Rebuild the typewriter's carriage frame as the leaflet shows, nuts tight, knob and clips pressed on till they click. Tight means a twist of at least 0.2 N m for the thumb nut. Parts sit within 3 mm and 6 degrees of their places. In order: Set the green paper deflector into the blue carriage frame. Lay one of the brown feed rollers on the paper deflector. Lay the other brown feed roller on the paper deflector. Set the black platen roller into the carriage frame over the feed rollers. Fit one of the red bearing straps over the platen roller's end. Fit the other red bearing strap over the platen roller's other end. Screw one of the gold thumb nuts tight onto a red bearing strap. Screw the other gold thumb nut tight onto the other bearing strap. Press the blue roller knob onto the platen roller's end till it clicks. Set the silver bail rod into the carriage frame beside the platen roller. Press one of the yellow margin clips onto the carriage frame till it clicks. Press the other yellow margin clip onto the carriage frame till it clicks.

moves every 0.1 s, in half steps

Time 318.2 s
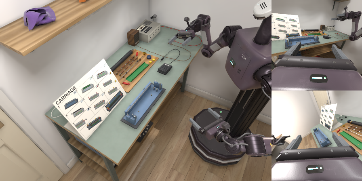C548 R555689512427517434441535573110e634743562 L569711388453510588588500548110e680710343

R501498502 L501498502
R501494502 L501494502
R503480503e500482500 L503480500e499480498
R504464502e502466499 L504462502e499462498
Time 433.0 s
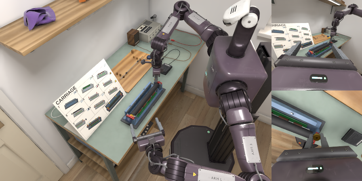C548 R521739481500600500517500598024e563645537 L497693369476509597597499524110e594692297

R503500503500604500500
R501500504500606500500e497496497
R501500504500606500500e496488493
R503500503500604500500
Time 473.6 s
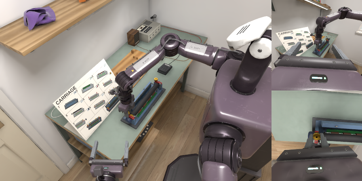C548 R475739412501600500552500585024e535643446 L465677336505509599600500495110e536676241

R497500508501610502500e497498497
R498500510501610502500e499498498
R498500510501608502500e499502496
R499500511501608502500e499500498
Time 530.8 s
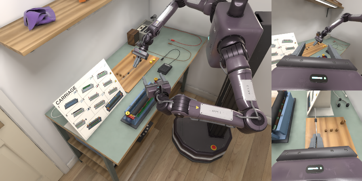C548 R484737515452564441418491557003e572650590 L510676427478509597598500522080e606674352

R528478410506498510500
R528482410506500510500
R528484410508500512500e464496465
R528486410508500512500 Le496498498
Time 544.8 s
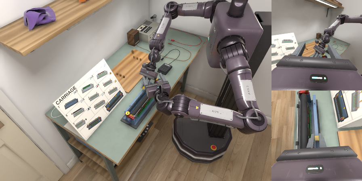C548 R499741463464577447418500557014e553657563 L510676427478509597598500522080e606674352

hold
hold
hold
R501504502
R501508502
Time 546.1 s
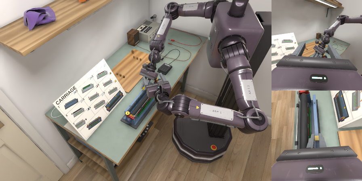C548 R499742463463576446418500557014e554659563 L510677426478509597598500522080e605673352

R500500500502500499500 L501498502
hold
R500500500
hold
R501500502500500500511
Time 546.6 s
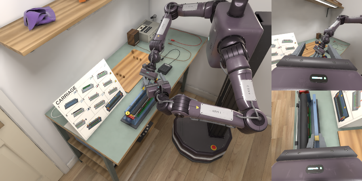C548 R499742463463576447418500557014e553658563 L510676427478509597598500522080e606674352

R503500500502500499500
hold
hold
hold
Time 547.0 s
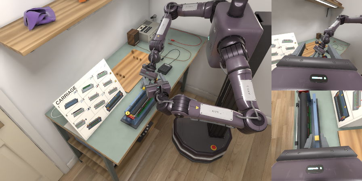C548 R499742463464577447418500557025e553658563 L510676427478509597598500522080e606674352

R503498503
R503496503
R501484502
R503472503
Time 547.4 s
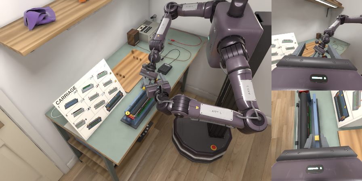C548 R499741463464577447418500557025e553657563 L510676427478509597598500522080e606674352

R505456515502508499500
R506450526503516495500
R507464539503524492500
R510488549504530489500
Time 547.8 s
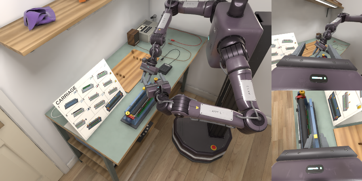C548 R500732468461579453425502566025e555653567 L510676427478509597598500522080e606674352

R510498552504532489500
R510502552507534489507
R511502553507534489500
R511500553505532490500
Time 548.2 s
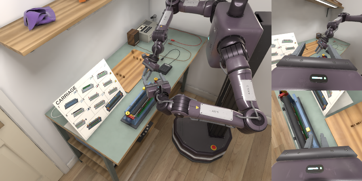C548 R502732480458584467444505583025e556652571 L510676427478509597598500522080e606674352

R511502553505532490500
R513502552505534490500e501494502
R511504553505534493500e501490502
R511506553505534493500e501494502
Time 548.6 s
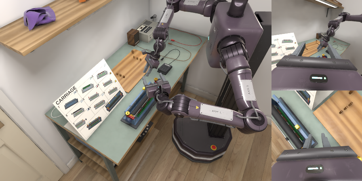C548 R504733491456588481468504594032e558650573 L510676427478509597598500522080e606674352

R513506555505534496500e504502505
R513508555504534499500
R511510553504536502500
R509510553504536505500
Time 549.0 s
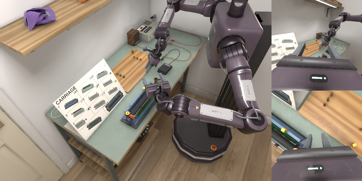C548 R506735503454589496494502600032e559651575 L510676427478509597598500522080e606674352

R511510553505534506500
R511512553505534506500
R511512553502534506500
R511510553502534506500
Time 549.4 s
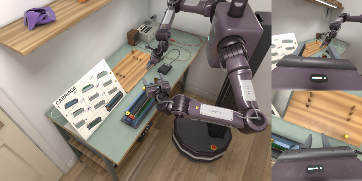C548 R508737515451587511520499598032e560653576 L510676427478509597598500522080e606674352

R513510552505534506500e492496488
R513512552505534506500e487482482
R511510553505534506500e487480482
R514510554504536505500e487482482
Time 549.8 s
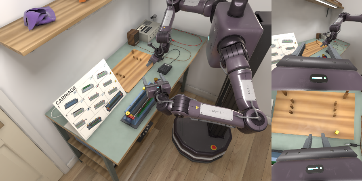C548 R510740526452584526545498589032e558651574 L510676427478509597598500522080e606673352

R514510554504536507500e486484483
R514512554504534507500e487484482
R514512554504534505500e487486482
R516510552504536505500e486486478
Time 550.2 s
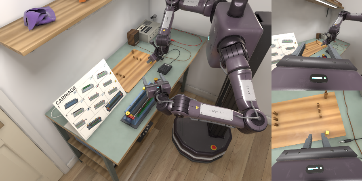C548 R513743538457581541567498574032e556647570 L510676427478509597598500522080e606674352

R516510552505536506500e490490479
R515510548505532506500e490492482 Le496496498
R513510539501524504500e492492488
R508504525501516502500e495496491
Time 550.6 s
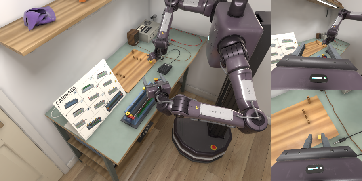C548 R516745548465578552583500556032e554645567 L510677427478509597598499522080e606674352

R505498515501510502500e495490488
R505502509501506502500e493492485
R504500505e495492488
Re497488490
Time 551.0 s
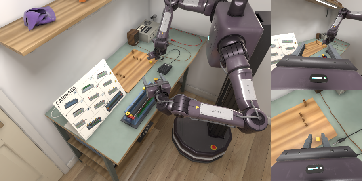C548 R516745550467577555586500551032e553643564 L510676427478509597598500522080e606673352

hold
hold
hold
hold
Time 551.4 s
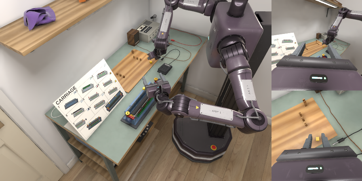C548 R516745550467577555586500552032e553642564 L510676427478509597598500522080e606673352

R501528504500504500500
R502554506500508500500
R502552506500506500500
R503536503
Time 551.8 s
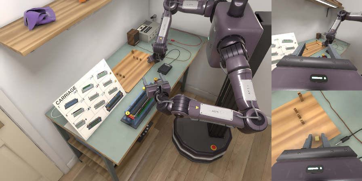C548 R516755551470577556588500548032e552648561 L510676427478509597598500522080e606673352

R504518502
hold
hold
R501500502500500500468
hold
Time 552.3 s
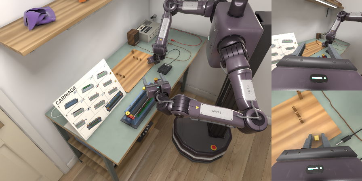C548 R516757551470577556588500548032e552650561 L510676427478509597598500522080e606673352

hold
hold
hold
hold
hold
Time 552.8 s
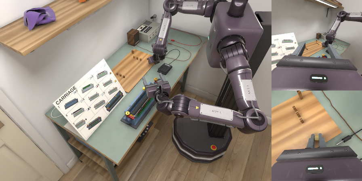C548 R516757551469577556588500548014e551650561 L510676427478509597598500522080e606673352

hold
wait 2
R501488502
R502472499
R498450489500494500500
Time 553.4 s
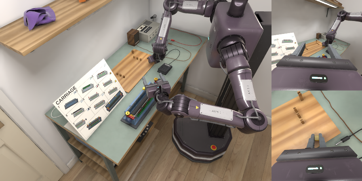C548 R516755551469577556588500548014e552648562 L510676427478509597598500522080e606673352

R491436474499486498500e497446490
R482450452496476495500e494440474
R478472434495468494500e492462470
R476484429495466494500
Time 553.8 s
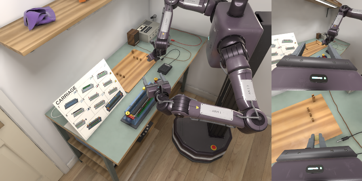C548 R512744541463579549578498563014e551637558 L510676427478509597598500522080e606673352

R473488428495464494500
R473488428496464495500e498498491
R476486429496464495500e497500490
R477486427495464494500e497494487
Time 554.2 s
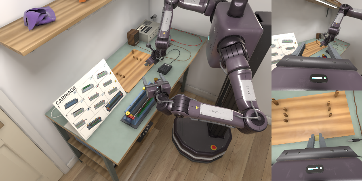C548 R506741525455582535558497581014e550636555 L510676427478509597598500522080e606673352

R476486426495464494500e497490484
R476488426495464494500e497488481
R477486427495464494500
R479484426495464494500
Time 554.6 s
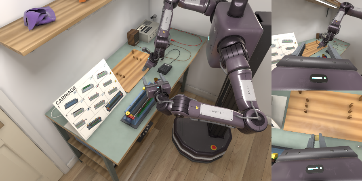C548 R500738508452586519533498594014e550633551 L510676427478509597598500522080e606673352

R480486428495464494500
R479488429495464494500
R479486426495464494500
R480486428495464494500e496494474
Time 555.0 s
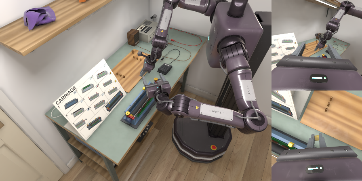C548 R495736491453588503506500600014e549632547 L510676427478509597598500522080e606673352

R480486428493464495500
R480486428495464497500
R479488426494464500500
R479490426494464502500
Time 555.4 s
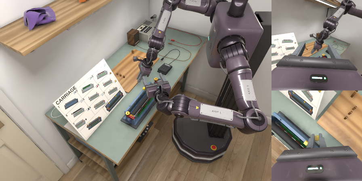C548 R490733474457590487478504597014e548632541 L510676427478509597598500522080e606673352

R477492427495464507500
R477496427495464510500
R479496429493466511500
R480496430492466512500
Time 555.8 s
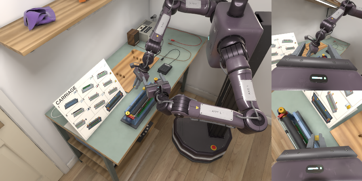C548 R484732457458586472452505588014e547635533 L510676427478509597598500522080e606673352

R480496430493466514500
R480494428495466512500e499536464
R480494428495466512500e499548464
R480496430492466512500e502550462 Le496496498
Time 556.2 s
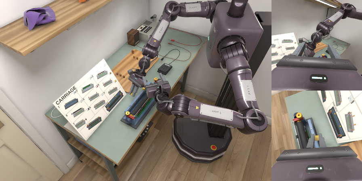C548 R479732441460581458430503572014e547642526 L510676427478509597598500522080e606673352

R481498435493468511500e505544454
R488504455497478508500e506536458
R496508477497488505500e503532476
R501506492e504524489
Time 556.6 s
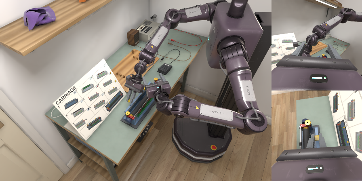C548 R476733430464577448419501558014e548649519 L510676426478509597598500522080e606674352

R503504497498498501500e502520490
hold
R503502500
hold
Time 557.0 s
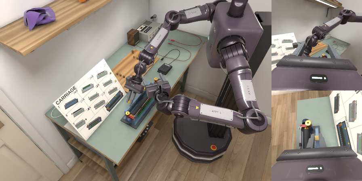C548 R476734429464577447418501557014e548651519 L510676427478509597598500522080e606673352

R503498503
hold
hold
hold
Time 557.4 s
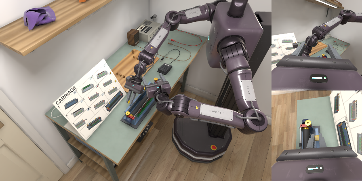C548 R476734429464577447418501557014e548651519 L510676427478509597598500522080e606673352

hold
R504520502501498502500
R504538505
R503534503
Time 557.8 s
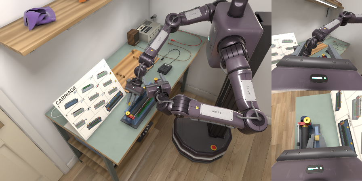C548 R476740429464577447417500556014e548654518 L510676427478509597598500522080e606673352

R503520503
hold
R503500503
hold
hold
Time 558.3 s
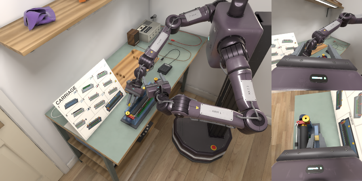C548 R476741429464577447417500556014e549656517 L510676427478509597598500522080e606673352

hold
R504504502
R504508502
R505512503
R504518505
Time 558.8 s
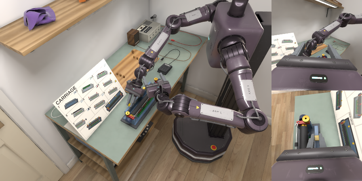C548 R476741429463576447418500557014e549657517 L510676427478509597598500522080e606673352

R504522505
R504528505
R504530505
R504536505
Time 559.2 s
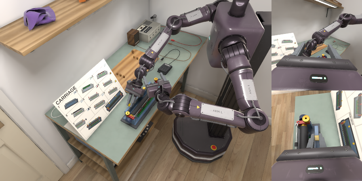C548 R476742429463575446417500556014e549658516 L511676427478509597598500522080e606673352

R504540505
R498502501500500500500
hold
hold
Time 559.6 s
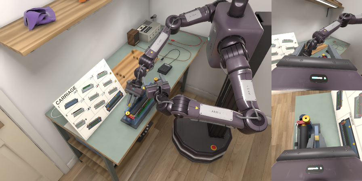C548 R476742429464576446417500556014e549657517 L510676427478509597598500522080e605673352

hold
hold
hold
R501498502500500500500
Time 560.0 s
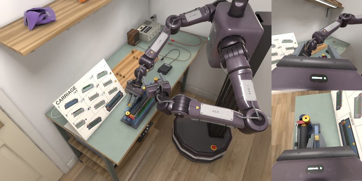C548 R476742429463576446417500556014e549657517 L510676427478509597598500522080e606673352

hold
hold
hold
R504498502
hold
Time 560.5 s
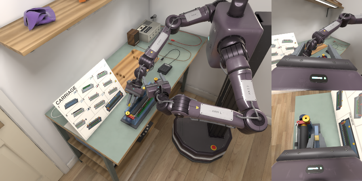C548 R476742429463576446417500556014e549657518 L510676427478509597598500522080e606673352

hold
hold
R504498502500500500511
hold
hold
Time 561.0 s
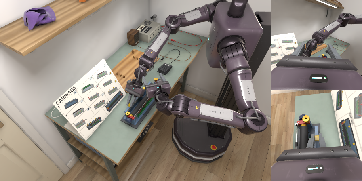C548 R476742429463576446417500556017e549657518 L510676427478509597598500522080e606673352

hold
R503496503
R500488503
R497476503
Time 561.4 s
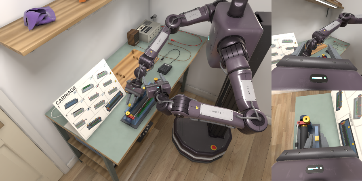C548 R475740429463576446417500556025e549656518 L510676427478509597598500522080e606673352

R505452509
R514426520
R531432545
R548454569
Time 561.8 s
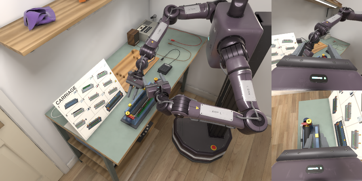C548 R478728434463576446417499556025e547646528 L510676426478509597598500522080e606673352

R557470583
R559474584500500500540
R559476581500500500540
R559478581500500500540
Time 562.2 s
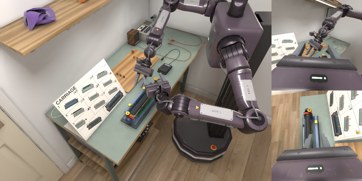C548 R492721454463575446417499556038e549638550 L510676427478509597598500522080e606673352

R559478584500500500540e532470586
R557478583499500498535e536470579
R546482566
R532490544
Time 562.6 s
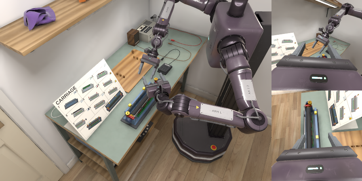C548 R503717470463575446418500557080e556632568 L510676427478509597598500522080e606673352

R518496524
R509498513
R505498509
R505498506
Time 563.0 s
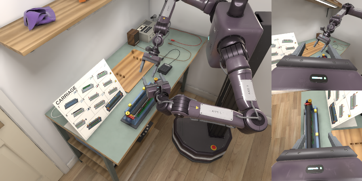C548 R504717472463575446417500556080e559631572 L510676427478509597598500522080e606673352

R507498505
hold
hold
hold
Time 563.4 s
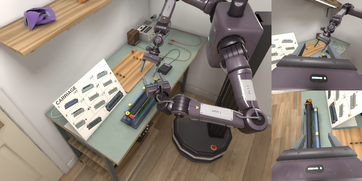C548 R505716472463575446417500556080e559631572 L510676427478509597598500522080e606673352

hold
hold
hold
hold
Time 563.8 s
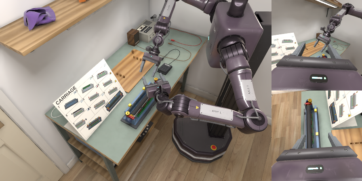C548 R505717472463575446417500556080e559631572 L510676427478509597598500522080e606673352

hold
hold
hold
hold
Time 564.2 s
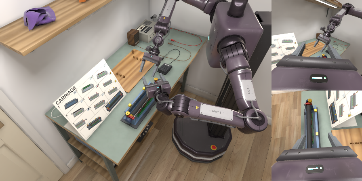C548 R505717472463575446417500556080e559631572 L510676427478509597598500522080e606673352

done
